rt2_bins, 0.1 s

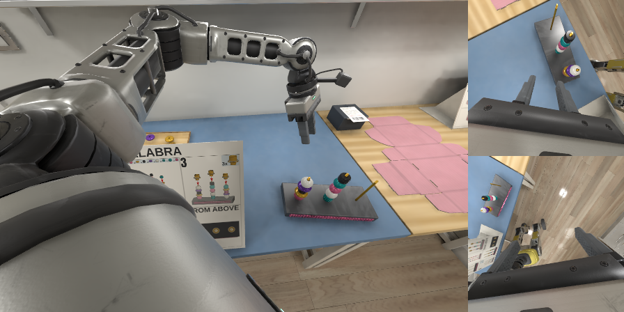R 346 -313 522, 0 0 -100, 0 -100 0, 110. L 509 156 202, 7 -41 -91, -99 -15 0, 42. Base. Head 44 48. Camera 97 54 516, 48 47 -74, 69 -72 0

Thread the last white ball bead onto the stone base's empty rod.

0 128 128 128 128 128 128 0 118 144 126 128 128 130 159 128 128 128 128 128
